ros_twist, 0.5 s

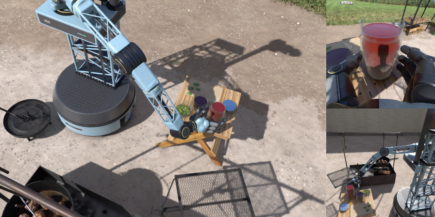R 64 896 587, -83 47 -31, 49 87 -1, 103, tips 0 -64 176, 30 62 178, 0 61 178, -30 61 178. Camera 1015 890 1937, -53 -17 -83, -41 91 7

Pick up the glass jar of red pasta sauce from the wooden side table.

twist: {linear: {x: -0.015, y: 0.007, z: -0.005}, angular: {x: 0.00, y: 0.00, z: 0.00}}
gripper: {position: 0.103}
thumb: {thumb_x: 0.000, thumb_y: 0.000, thumb_z: 0.000}
index: {index_x: 0.000, index_y: 0.000, index_z: 0.000}
middle: {middle_x: 0.000, middle_y: 0.000, middle_z: 0.000}
ring: {ring_x: 0.000, ring_y: 0.000, ring_z: 0.000}
